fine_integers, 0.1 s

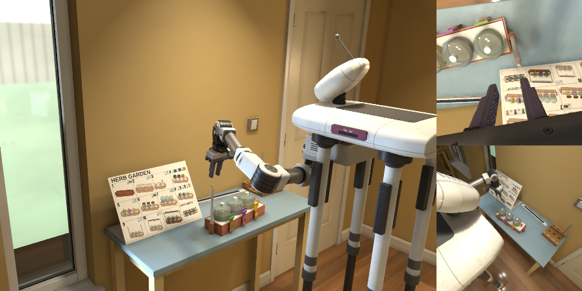R 583 279 287, 20 3 -98, -13 99 0, 32. Base. Camera -710 1349 900, 74 -62 -28, -64 -77 3
58271,27891,28674,-1967,29346,205,3213,0,0,0

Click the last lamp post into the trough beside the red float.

60393,23191,30313,-1952,29374,200,3456,-7,4,-1
